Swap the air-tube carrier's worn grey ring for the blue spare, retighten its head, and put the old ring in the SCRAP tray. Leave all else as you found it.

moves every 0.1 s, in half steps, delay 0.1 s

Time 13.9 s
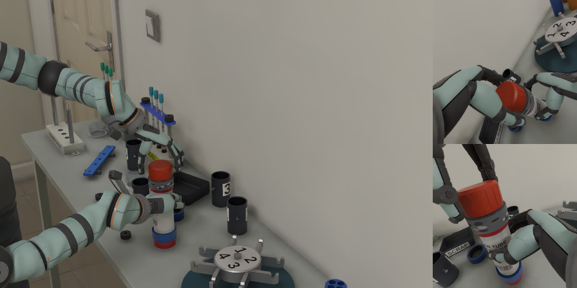C524 R464693599493550586600500508041t514513605i520566605m504566605e393673506 L463672601499600501400499502069t512502604i518420605m503420605e393632661

L501496503498604499500t500496500i500502500m500503500
L501494503498604499500t500494500i500505500m500505500
L501494503498604499500t500494500m500505500
L501494503498604499500t500494500i500505500m500505500
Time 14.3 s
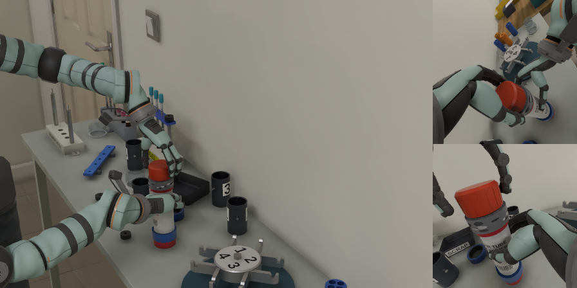C524 R464693599493550586600500508041t514513605i520566605m504566605e392673506 L463672601499600501431499572061t513497604i518424605m503424605e393627665

Rt502542483i497471491m501485496 L502494501498602499500t500494500i500505500m500505500
L501496498498592499500t500495500i500505500m500505500
L499496497498576499500t500495500i500499500m500505500
L497496497500552500500t500495500m500505500
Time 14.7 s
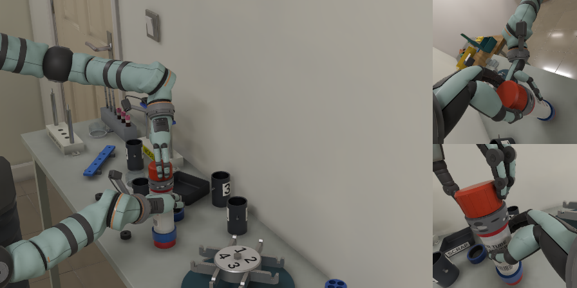C524 R464693599493550586600500508041t514513605i518566605m504566605e392673506 L464671601500600500496500600050t513491604i518428605m503429605e401625653

L496496499500526500500t500492500i500506500m500502500
L497496501500488500500t501475495i500518498m501507498
L497498501502452501500t503461488i499527495m501513497
L497498501502420501500t504458485i499527494m501515496
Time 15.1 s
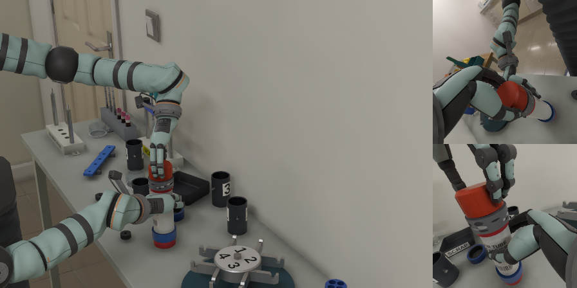C524 R464693599493550586600500508041t514513605i518567605m504566605e392673506 L464671601500600500496500600046t512489604i518430605m503430605e400625655

L497496501500398500500t505457484i499529493m500517496e457514567
L496498501499390497500
L496498499501390498500
L497498497500390500500e491506507
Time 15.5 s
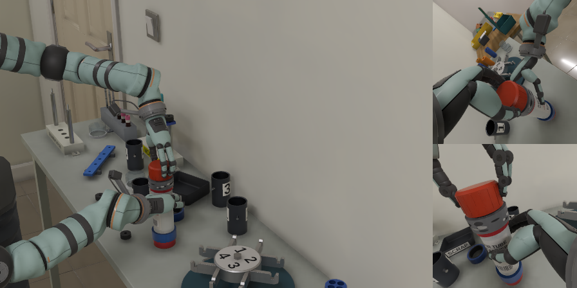C524 R464693600493550586600500508041t514513605i518567605m504566605e392673506 L463671601500600501433499574045t512488605i518430605m503431605e393626666

L499498497498390499500
L501498498500390500500
L501498498502388501500
L500498500502388501500
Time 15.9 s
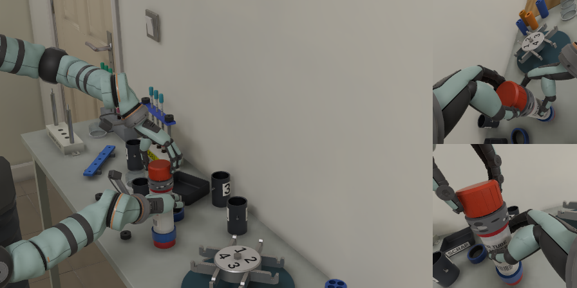C524 R464693599493550586600500508041t514513605i518567605m504566605e393673506 L463671601499600499400499501045t511488605i518430605m503431605e396630659

L500496500502388501500
L500496500502388501500t507458484
L500498500504392501500
L498498499504412501500
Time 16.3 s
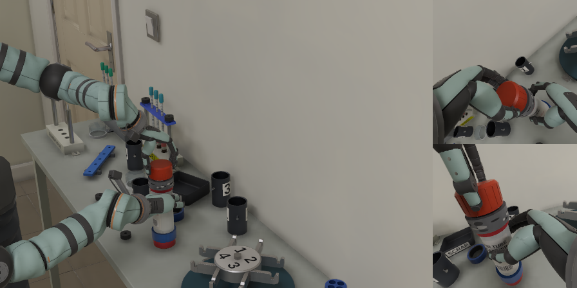C524 R464693599493550586600500508041t514513605i518567605m504566605e393673506 L464671601500600498433499426045t512488605i519430605m503431605e400635638

L501494498503436499500e499520408
L498496499502456501500e482534413
L495498502
hold
